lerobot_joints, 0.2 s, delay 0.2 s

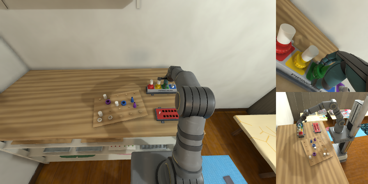R joints 1 25 -9 90 3 30 1, 594 -69 62, -3 -1 -100, 98 -19 -3, 38, tips 13 14 105, 20 64 105, 5 64 105. Torso joints 449. Base. Camera 20 156 583, 70 -2 -72, -3 -100 0
{"j1.pos": 0.9, "j2.pos": 25.4, "j3.pos": -9.1, "j4.pos": 89.8, "j5.pos": 3.2, "j6.pos": 29.7, "j7.pos": 0.7, "grip.pos": 47, "thumb_x.pos": 12.8, "thumb_y.pos": 13.8, "thumb_z.pos": 104.5, "index_x.pos": 20.1, "index_y.pos": 64.1, "index_z.pos": 105.1, "middle_x.pos": 5.4, "middle_y.pos": 64.4, "middle_z.pos": 105.2, "t1.pos": 449.5, "forward.pos": 0.0, "left.pos": 0.0, "turn_left.pos": 0.0}

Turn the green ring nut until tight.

{"j1.pos": 31.9, "j2.pos": 41.0, "j3.pos": 22.6, "j4.pos": 67.4, "j5.pos": 21.2, "j6.pos": 58.1, "j7.pos": -72.6, "grip.pos": 36, "thumb_x.pos": 12.8, "thumb_y.pos": 18.9, "thumb_z.pos": 104.5, "index_x.pos": 20.0, "index_y.pos": 60.2, "index_z.pos": 105.0, "middle_x.pos": 5.5, "middle_y.pos": 59.5, "middle_z.pos": 105.2, "t1.pos": 449.5, "forward.pos": 0.1, "left.pos": 0.0, "turn_left.pos": 0.0}
